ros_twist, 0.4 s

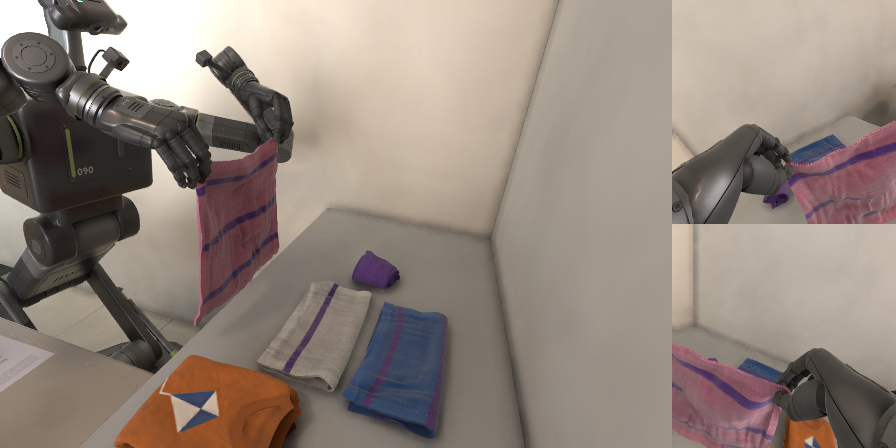R 523 -117 1132, 23 43 -87, 93 16 32, 0, tips 17 43 123, 22 58 126, 4 57 125, -13 52 122, -28 53 109. L 483 134 1150, 39 -29 -88, -92 -12 -37, 0, tips 16 -46 122, 22 -60 126, 4 -51 123, -13 -51 122, -28 -53 109. Base. Camera 954 -517 1304, -38 83 -40, 89 45 9

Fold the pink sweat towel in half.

right_twist: {linear: {x: -0.006, y: -0.015, z: -0.002}, angular: {x: -0.08, y: -0.06, z: -0.03}}
right_gripper: {position: 0.000}
right_thumb: {thumb_x: 0.000, thumb_y: 0.000, thumb_z: 0.000}
right_index: {index_x: 0.000, index_y: 0.000, index_z: 0.000}
right_middle: {middle_x: 0.000, middle_y: 0.000, middle_z: 0.000}
right_ring: {ring_x: 0.000, ring_y: -0.004, ring_z: 0.000}
right_little: {little_x: 0.000, little_y: 0.000, little_z: 0.000}
left_twist: {linear: {x: -0.011, y: -0.007, z: -0.035}, angular: {x: -0.02, y: 0.05, z: 0.05}}
left_gripper: {position: 0.000}
left_thumb: {thumb_x: 0.000, thumb_y: 0.000, thumb_z: 0.000}
left_index: {index_x: 0.000, index_y: 0.000, index_z: 0.000}
left_middle: {middle_x: 0.000, middle_y: 0.000, middle_z: 0.000}
left_ring: {ring_x: 0.000, ring_y: 0.000, ring_z: 0.000}
left_little: {little_x: 0.000, little_y: 0.000, little_z: 0.000}
cmd_vel: {linear: {x: 0.000, y: 0.000}, angular: {z: 0.000}}
